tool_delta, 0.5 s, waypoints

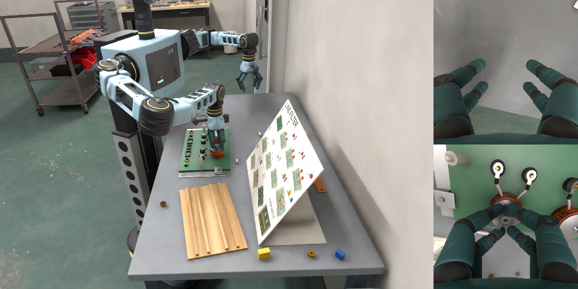R -38 646 1051, -1 100 0, -20 0 98, 2, tips 19 -9 131, 19 8 131, -19 9 131, -19 -8 130. L 128 564 1440, 0 100 0, -95 0 -31, 54, tips 18 35 131, 19 -35 131, -19 -35 131, -19 35 131. Base. Camera 713, -3 53 85, 100 6 0

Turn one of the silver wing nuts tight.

R506494475500500473506t500500500i500506502m500500500r500493503 L598506525500499430468t500483499i500520498m500520498r500481498 B500500500
